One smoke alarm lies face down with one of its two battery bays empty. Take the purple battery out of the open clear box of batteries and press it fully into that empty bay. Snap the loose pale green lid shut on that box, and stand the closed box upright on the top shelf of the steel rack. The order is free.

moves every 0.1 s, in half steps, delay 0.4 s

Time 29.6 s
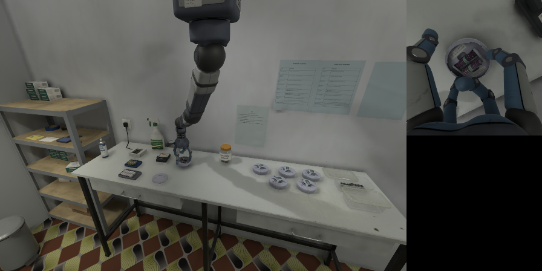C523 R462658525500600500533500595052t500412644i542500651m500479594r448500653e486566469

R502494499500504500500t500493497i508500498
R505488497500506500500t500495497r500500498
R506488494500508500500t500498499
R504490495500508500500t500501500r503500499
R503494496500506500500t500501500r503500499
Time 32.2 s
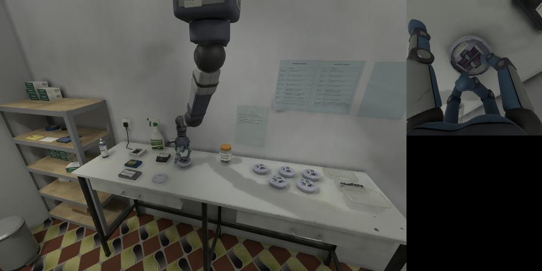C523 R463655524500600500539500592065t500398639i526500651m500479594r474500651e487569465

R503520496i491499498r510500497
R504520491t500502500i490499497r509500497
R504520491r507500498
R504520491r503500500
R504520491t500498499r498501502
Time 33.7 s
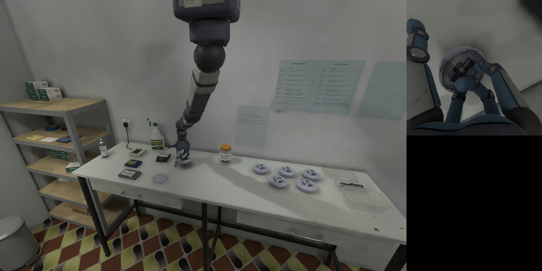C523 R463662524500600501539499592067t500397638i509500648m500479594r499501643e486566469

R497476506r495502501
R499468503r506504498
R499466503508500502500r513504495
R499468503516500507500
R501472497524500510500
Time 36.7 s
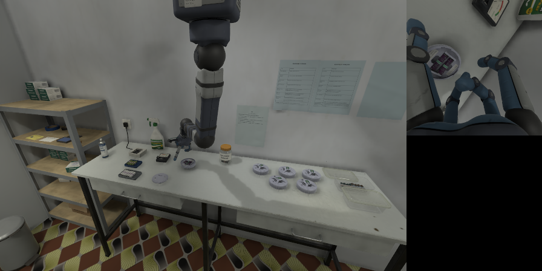C523 R463642525481587546543465583067t500397638i521500646m500479594r476500645e500583434

R503506496492502498500i508500500
R506512494483504493500i507500500
R509518495475508491500
R511524492468510488500
R512526493465510487500
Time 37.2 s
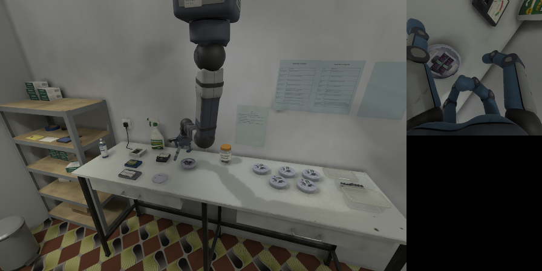C523 R463643525481587546543465584067t500397638i533500646m500479594r462500647e500583434

R512526493465510485500
R514526492465512485500
R511526492465512485500
R511526494471510484500
R504524498478506485500
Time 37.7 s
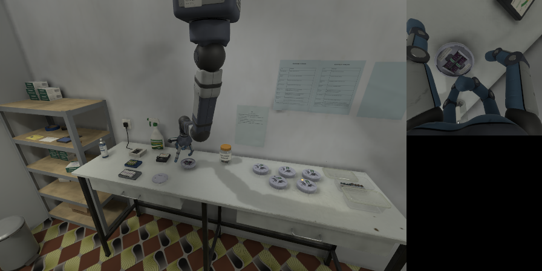C523 R466649522493597522547484587067t500397638i539500646m500479594r461500647e495580445

R502524499484502484500
R500518500491500487500
R500514496493500492500
R502512495
R500506500
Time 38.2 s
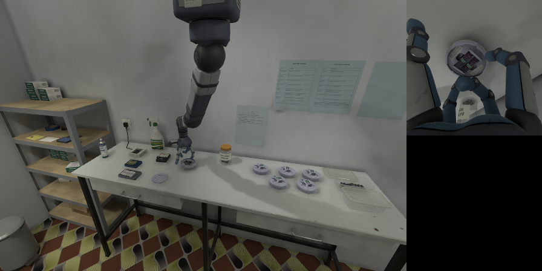C523 R469656520508600495553500585067t500397638i539500646m500479594r461500647e486570464

hold
hold
hold
Ri497500500r504500500
hold
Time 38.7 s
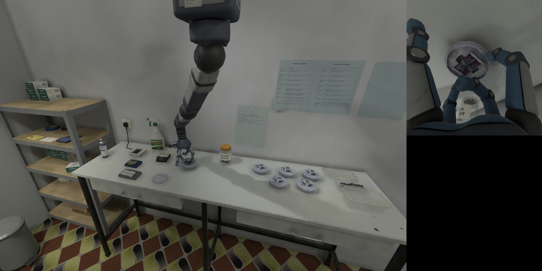C523 R469659520513599491553500585067t500397638i539500646m500479594r461500647e481562472

hold
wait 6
R501504497504500503500i499501501
R503508496507500508500i498501501
R507512492506500511500i499500500
R506510494506500511500
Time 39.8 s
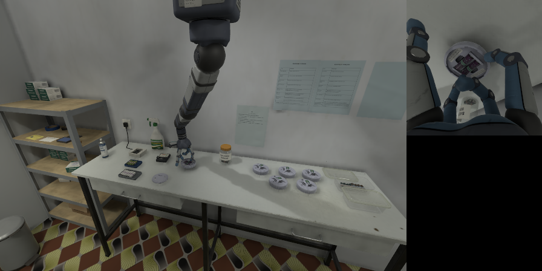C523 R469659520513599491553500585067t500397638i536500646m500479594r465500647e481562472

R504514491506500511500r499501500
R506516490507500512500
R508516489508500514500i501500500
R508516489508500514500
R506516490507500512500
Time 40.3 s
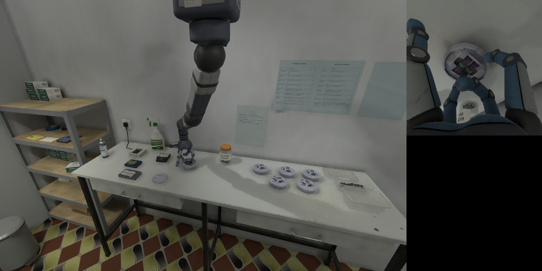C523 R469660519506600497553500585067t500397638i535500647m500479594r467500645e486569465

R504518491506500511500i499499501
R502518492504500507500i497499501
Ri495499500r497500503
Ri493499499
Ri492499498
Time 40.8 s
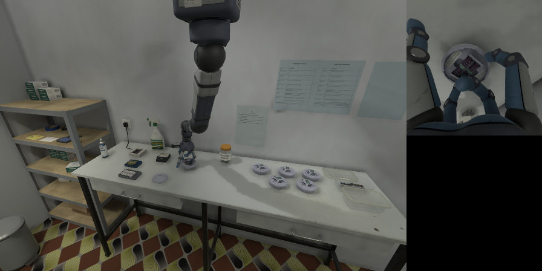C523 R470661519495600504553499585067t500397638i537500647m500479594r470501643e494575458

R501516493i491499497
R500510496496500497500i491500497
R499504498493500492500r497500502
R497498504492500490500i495501499
R497494504493500492500i498501500
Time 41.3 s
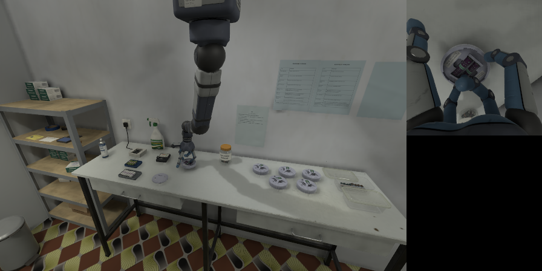C523 R470661519494600505553499585067t500397638i535500647m500479594r471501642e495576456

R497492504497500495500i504501502
Ri506500502
hold
hold
Ri507500500r490499503
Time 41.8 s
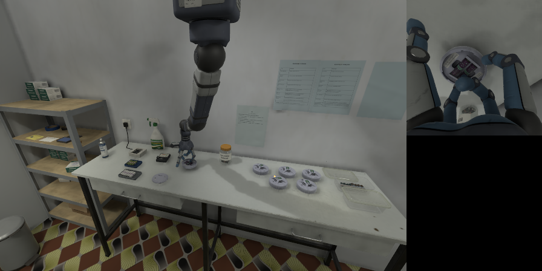C523 R469660519500600500553500585067t500397638i530500645m500479594r469501644e491573461

hold
hold
hold
hold
hold
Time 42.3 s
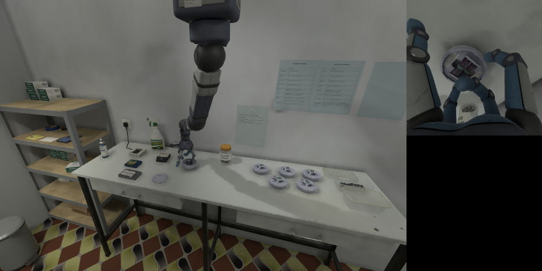C523 R470660519501600500553500585067t500397638i538500647m500479594r464500645e491572461

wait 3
R500482500
R499464503
R501464502506500503500
R504472498517500507500
R508478493525500509500
R504476495531500510500
